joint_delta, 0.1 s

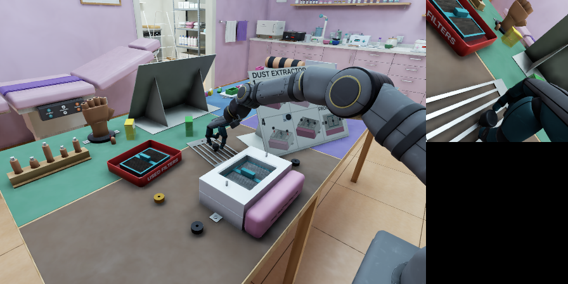R joints 26 63 15 51 12 37 -44, 676 -141 31, 0 -1 -100, 97 23 0, 18, tips 13 18 104, 13 61 106, 6 36 62. Torso joints 513. Base. Camera 182 385 428, 61 -63 -47, -71 -70 2

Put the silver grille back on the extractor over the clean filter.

R501501501502500496499499t500500500m500500500
